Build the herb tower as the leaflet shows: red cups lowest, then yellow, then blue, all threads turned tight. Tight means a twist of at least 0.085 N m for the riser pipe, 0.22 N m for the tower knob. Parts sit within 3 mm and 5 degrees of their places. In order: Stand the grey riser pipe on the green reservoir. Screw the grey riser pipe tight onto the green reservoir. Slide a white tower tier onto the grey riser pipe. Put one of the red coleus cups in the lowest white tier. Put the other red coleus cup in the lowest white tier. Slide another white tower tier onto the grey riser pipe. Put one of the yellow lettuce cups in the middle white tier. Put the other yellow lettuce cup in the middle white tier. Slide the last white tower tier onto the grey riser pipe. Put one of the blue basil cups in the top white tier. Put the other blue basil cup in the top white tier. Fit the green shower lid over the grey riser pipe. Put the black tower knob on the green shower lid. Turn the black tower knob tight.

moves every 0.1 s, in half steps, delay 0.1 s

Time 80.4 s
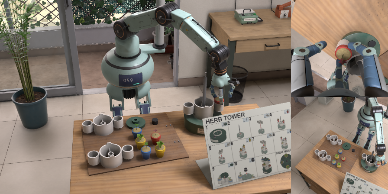C531 R589746646513599504405514471070t500451647i534518649m464519649e523654701

R499440482498498497500t500503500i506505498m496504498
R499430462496498493500t500506500i502502499m501501499
R501442433494498485500m502500499
R498462409493498479500i499500500
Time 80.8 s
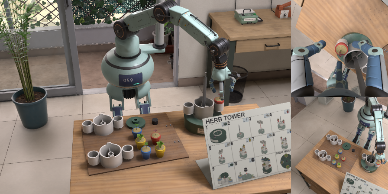C531 R589734640517598502406517470076t500454647i539523647m460523647e521652699

R477482405494498478500
R452494412496498481500
R425510437504498486500
R407524459509500492500
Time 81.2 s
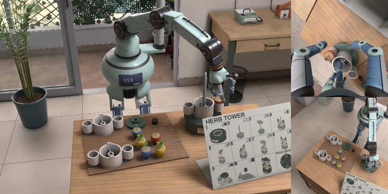C531 R583731621531595500410529468074t500455647i539523647m461523647e513657691

R400530474510502494500
R397534478513502495500
R397534481513504495500
R397534481512506493500
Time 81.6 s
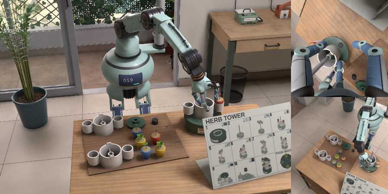C531 R561737615536593508411536471074t500456647i539523647m461523647e501656686

R397534481508506491500
R397534481508506491500
R397532481508506491500
R397534481506508490500
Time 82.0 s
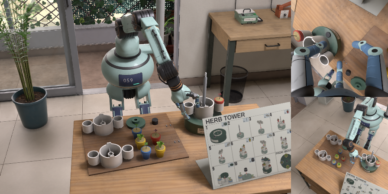C531 R538745611543590512413544478074t500456647i539523647m461523647e488657681

R398534483503510489500
R395534482502510487500
R402532482500510488500
R409530483498510489500
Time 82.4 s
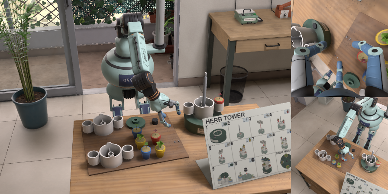C531 R516752607552585511416553486074t500456647i539523647m461523647e475659678

R433522488499506491500
R455516494500504496500
R477508497499502498500
R492502498
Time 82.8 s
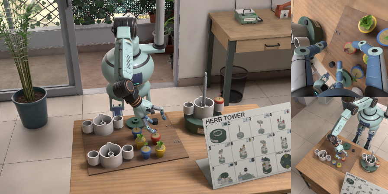C531 R503756605557582507419557489074t500456647i539523647m461523647e468662676

hold
R500500500
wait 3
R505518501
R510538501
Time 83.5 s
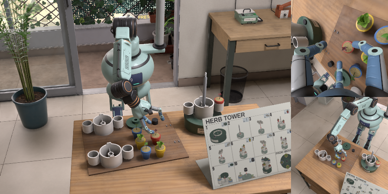C531 R503757605557582507419557489074t500456647i539523647m461523647e468663676

R514550501
R514552501
R513548502
R509536499
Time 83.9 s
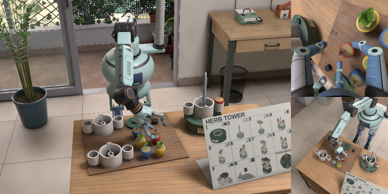C531 R506767605557582508419557489074t500456647i539523647m461523647e470670674

R504520500
hold
hold
hold
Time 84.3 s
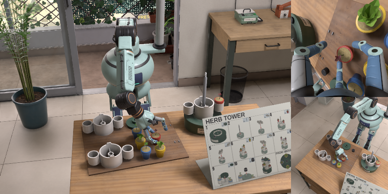C531 R507771605557582507419557489074t500456647i539523647m461523647e470671674

Ri497498501m502498501
Ri498498501
Ri497498501
Ri497498501m503498501
Ri496498501m503498501
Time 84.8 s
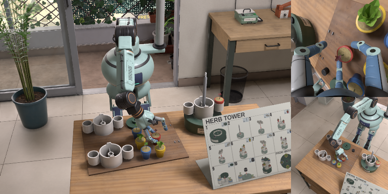C531 R507771605557582507419557489069t500456647i536521648m464521648e470671674

Ri496497500m504498501
Ri495497500m504498500
Ri495497500m505498500
Ri495497500m505497500
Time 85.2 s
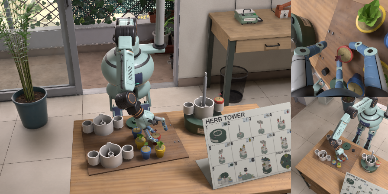C531 R507771605557582507419557489062t500456647i531517649m468518649e470671674

Ri495497499m505497499
Ri494498499m506497499
Rm505499499
R500498500
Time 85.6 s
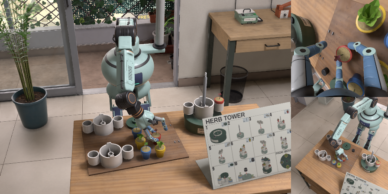C531 R507771605557582507419557489060t500456647i530516649m469517649e470671674

R500484500
R501466502
R501450502
R500440500
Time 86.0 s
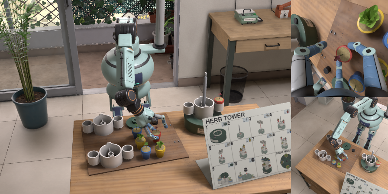C531 R507764606557582507419557489060t500456647i530516649m469517649e470666675

R500448500
R500462500
R500480500
R500494500
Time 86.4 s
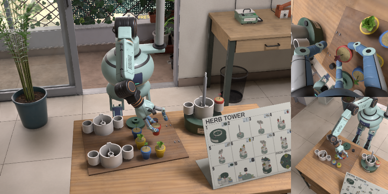C531 R507756606557582507419557489060t500456647i530516649m469517649e470661677

hold
hold
R510488510500506500500
R524472521500510500500
R541454534500514500500
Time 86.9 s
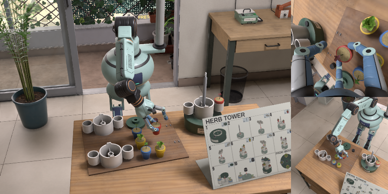C531 R508754607557582506418557491060t500456647i530516649m469517649e471656679

R553444544500520500500
R559438551500522500500
R563436554500522500500
R566436554502524499500
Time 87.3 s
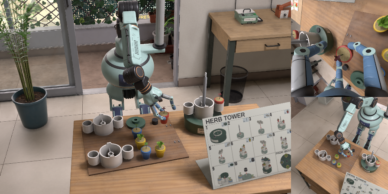C531 R522740618557582496418557505060t500456647i530516649m469517649e477638691

R567440556502524499500
R572454560500524500500
R575472563500526500500
R572498560502524499500
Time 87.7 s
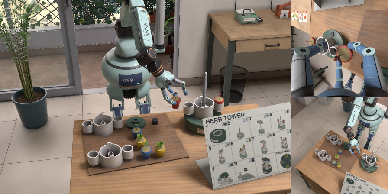C531 R535731628556582486420557518060t500456647i530516649m469517649e483624705

R566516554502520499500
R551522540500516500500
R531518526500510500500
R515510514500504500500
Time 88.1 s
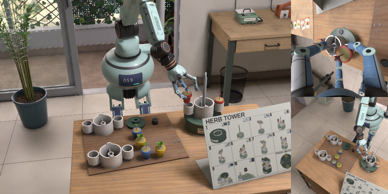C531 R548733638553582479424557530060t500456647i530516649m469517649e489622709

R505504504500502500500
R502502499
hold
hold
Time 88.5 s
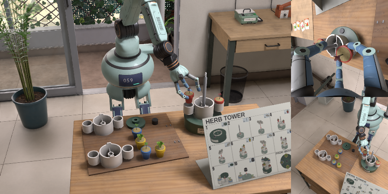C531 R549735640553582478424557531060t500456647i530516649m469517649e489622709

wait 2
R500516500
R499536498
R499548498
R499550498
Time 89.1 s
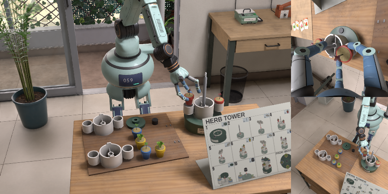C531 R549741639553582478424557531060t500456647i530516649m469517649e491625706

R500540500
R498528501
R498512501
hold
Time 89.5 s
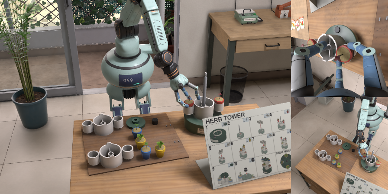C531 R549747639553582478424557531059t500456647i530515649m469516648e492628703

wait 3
Ri497500500m502500500
Ri499500500m501500500
Rt500498500i502501500m498501500
Rt500495500i504503500m496503500
Rt500493500i511508499m489508499
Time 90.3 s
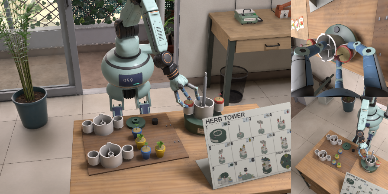C531 R549747639553582478424557531064t500454647i532516649m467517649e492628703

R502500499t500498500i510508498m492506498
Rt500503500i506505498m496504498
Rt500505500i501502499m500501499
hold
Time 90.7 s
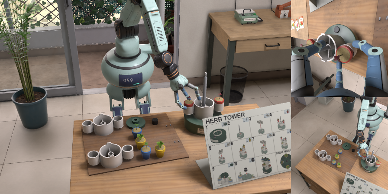C531 R549747639553582478424557531076t500454647i540523647m460523647e492628703

Ri499500500m501500500
R497490502
R493472504
R482456501500502500500
R464446493501504502500
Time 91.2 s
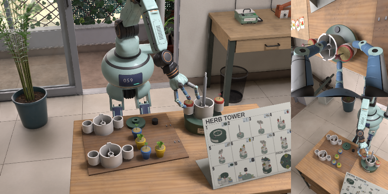C531 R547742640553582477424557532075t500455647i540523647m461523647e490625706

R444460479502508503500
R427490461501512506500
R418514450501514506500
R414520446501514506500
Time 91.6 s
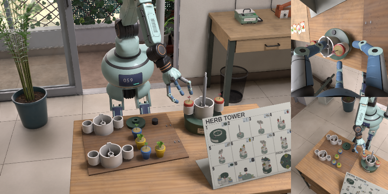C531 R532738632548584474425554538075t500455647i539523647m461523647e484623706

R412518447501514506500
R412516447500514507500
R412516447499514505500
R412514447499514505500
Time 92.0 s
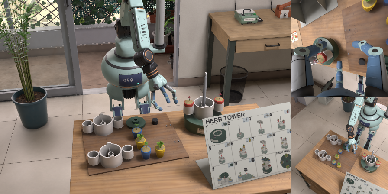C531 R513742621542586470428551546075t500455647i539523647m461523647e477627701

R412512447497514506500
R412508447497514506500
R411508445497514506500
R411506445495512507500
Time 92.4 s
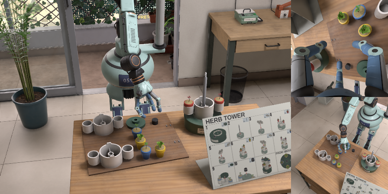C531 R493744609535587465430549552075t500455647i539523647m461523647e470631696

R413508449495512507500
R412510447495512507500
R412514447495510507500
R412518447495510507500
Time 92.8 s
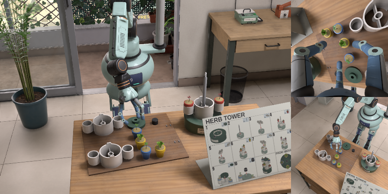C531 R476746599528587460432548556075t500455647i539523647m461523647e463637690

R415520448495510507500
R415524448495510507500
R416528449495510507500
R417532448493510508500
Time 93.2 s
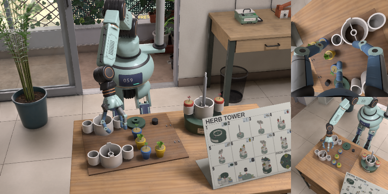C531 R457751587521587456434546559075t500455647i539523647m461523647e456647684

R421532451493508508500
R425530453493506508500
R437524462494506506500
R455518473496504505500
